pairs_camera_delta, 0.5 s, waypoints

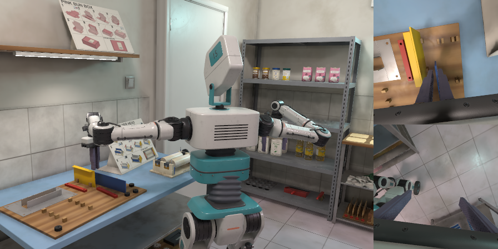R 520 143 1792, -3 98 19, 95 -3 32, 128. L -480 222 1575, -3 98 19, 53 -14 84, 13. Base. Camera 635, 3 -98 -19

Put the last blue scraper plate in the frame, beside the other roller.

R: position x=+0 y=+0 z=+0 | L: position x=+0 y=+33 z=+8 rotation rx=+0.0 ry=-0.2 rz=+0.3 | base forward=+0 left=+0 turn_left=+0.0
